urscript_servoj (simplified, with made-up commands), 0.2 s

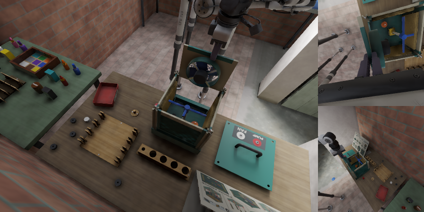R joints -85 107 66 118 63 102 -130, 591 135 377, 0 0 -100, 100 0 0, 7. Torso joints 670. Base. Camera 1104 150 748, -50 -22 -84, -44 90 3
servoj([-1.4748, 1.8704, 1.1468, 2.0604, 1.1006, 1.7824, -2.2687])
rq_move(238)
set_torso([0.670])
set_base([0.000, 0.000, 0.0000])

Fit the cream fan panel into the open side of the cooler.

servoj([-1.4821, 1.8257, 1.2053, 2.1138, 1.1611, 1.7381, -2.2816])
rq_move(255)
